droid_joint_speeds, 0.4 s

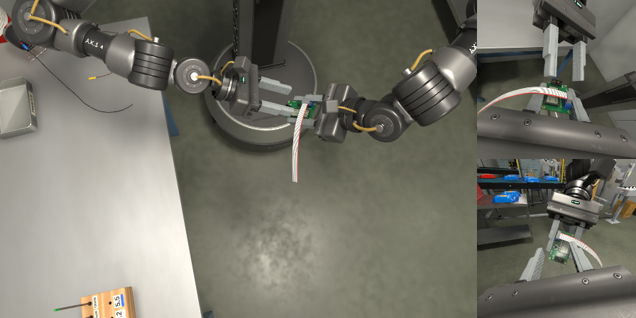R joints 42 56 -58 124 -28 0 -134, 461 -121 215, 29 89 -34, 94 -21 26, 49. L joints 80 5 -88 68 -63 36 -138, 480 -97 188, -48 -62 -63, -85 51 14, 39. Torso joints 832. Camera 780 -297 961, -27 6 -96, 22 98 0

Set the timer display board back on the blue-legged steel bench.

[-0.45, 0.04, 0.09, 0.02, 0.54, -0.01, 0.27, 0.52, 0.00, 0.00, 0.00, 0.00, 0.00, 0.00, 0.00, 0.73, 0.000]
